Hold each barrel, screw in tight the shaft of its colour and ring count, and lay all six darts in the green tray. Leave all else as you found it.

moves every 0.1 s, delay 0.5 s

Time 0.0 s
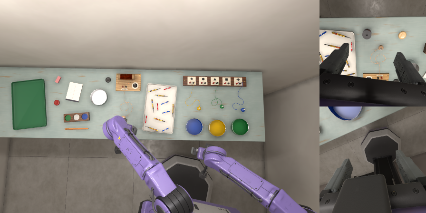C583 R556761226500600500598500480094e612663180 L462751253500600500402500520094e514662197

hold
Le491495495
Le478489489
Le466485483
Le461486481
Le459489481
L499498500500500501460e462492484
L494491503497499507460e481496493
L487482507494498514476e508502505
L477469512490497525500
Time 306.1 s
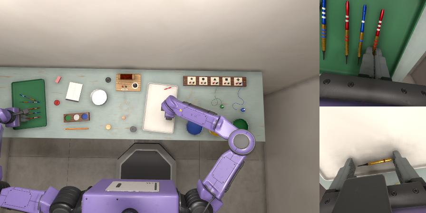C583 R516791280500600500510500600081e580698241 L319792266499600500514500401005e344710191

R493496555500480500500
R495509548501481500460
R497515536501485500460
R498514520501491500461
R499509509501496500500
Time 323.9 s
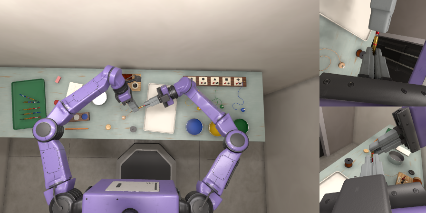C583 R485754282410516460456470585004e581719240 L475757277541569441519430431005e392712250

R500500500438512473500e500499500
R500500500438511473500
R500500500438511473500
R500500500439512473500
R500500500443511475500
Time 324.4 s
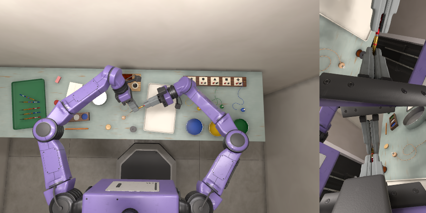C583 R485754282410517460483571568004e581719240 L475757277541569441519430431005e392712250

R500500500461507483500e497493503
R501500500482503492500
hold
hold
hold
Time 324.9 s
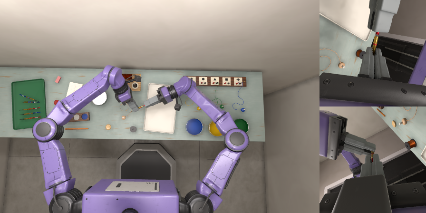C583 R485754282410517460529592475004e580715241 L475757277541569441518430431005e392712250

R500500500522496510510
R500500500545492520508
R500500500559489526500
R500500500561489527500
R500500500562489527500
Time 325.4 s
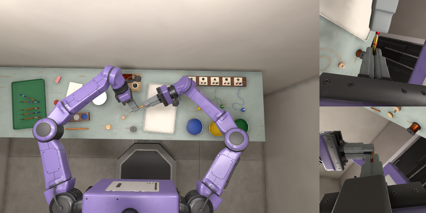C583 R485754282410517459537580452004e580713242 L475757277541569441518430431005e392712250

R500500499562489527500
R500500499562489526500
R500500500562489526500
R500499500562489526500
R500499500562488527500
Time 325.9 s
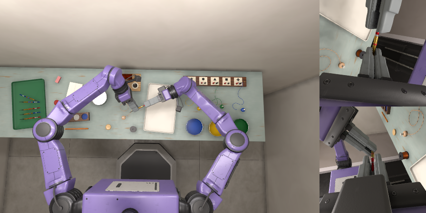C583 R485754283410517460511598516012e581718240 L475756277541569441518430431005e392712250

R500500500562488527500
R500500500562488527500
R500500500561489527500
R500500500561489527500
R500500500561489527500
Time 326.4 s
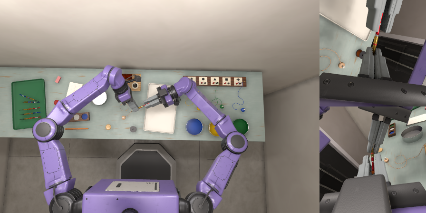C583 R485754282410517460464523591012e582724238 L475756277541569441518430431005e392712250

R500500500562489527500
R499500499562489527500
R499500499562489527500
R500499500562489526500
R500500500561489526500
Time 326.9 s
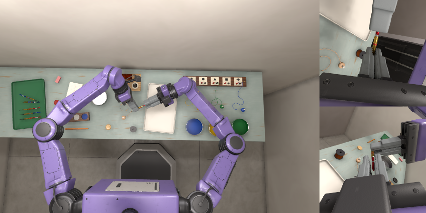C583 R485754282410516459463423552012e581730237 L475756277541569441518430431005e392712250

R500499500561488527500
R500500500562488527500
R500500500562489527500
R500500499562489527500
R500500499562488527500
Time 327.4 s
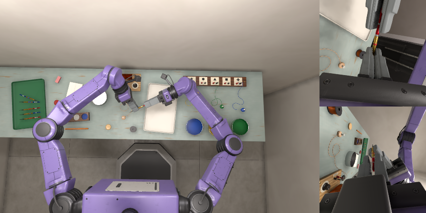C583 R485754282410517460504411455012e580735235 L475756277541569441518430431005e392712250

R500500500558489525500
R500500500539493517500
R500500500
R500500500504499502500
R500500500
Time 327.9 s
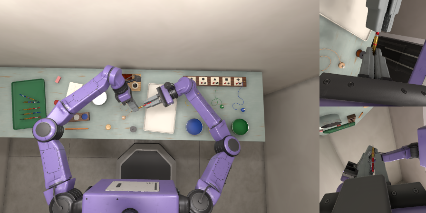C583 R485754282410517460539488409012e579739234 L475756277541569441518430431005e392712250

hold
hold
R500500500478504490488e499500500
R500500500455508480500
R500500500441511474500
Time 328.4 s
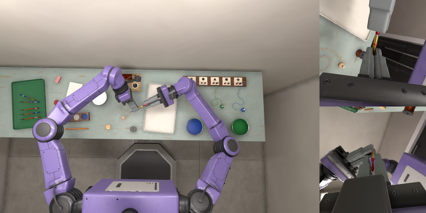C583 R485754282410517460543546423012e578741233 L475756277541569441518430431005e392712250

R500500500439512473500
R500499500438512473500
R500499500438512473500
R500499500438512473500
R500500500438512474500 L500500500500501500500
R500500500439512474500
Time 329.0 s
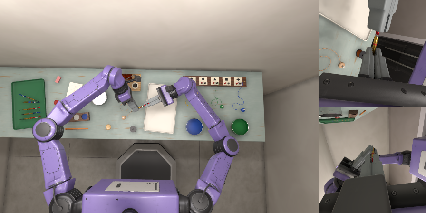C583 R485754282410517459541498409004e578740234 L474757277541569441519430431005e392712250

R500500500439511473500
R500500500438511473500
R500500500438511473500 L500500499
R500500500438512473500
R500500500439511473500
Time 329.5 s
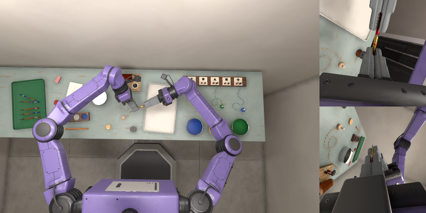C583 R485754282410516459503410457004e580736235 L474756277541569441518430431005e392712250

R500500500439511473500
R500500501439511473500
R500500501438512473500
R500500500438512473500
R500500500438512473500e501489503
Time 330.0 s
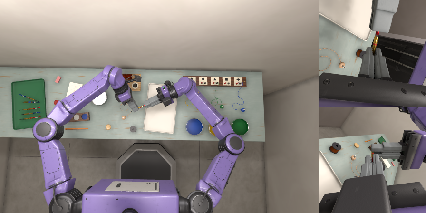C583 R485754282410516460463424553004e581731236 L474757277541570441518430431005e392712250

R500500500439511473500
R500500500439511473500
R500500500438511473500
R500500500438511473500
R500500500438511473500
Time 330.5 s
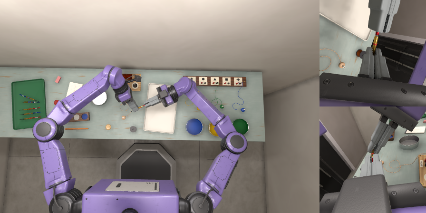C583 R485754282410516460462513591004e582725238 L474757277541569441518430431005e392712250

R500500500439512473500
R500500500442511475500e498488502
R500500500461507483500
R500500500482503492500
hold
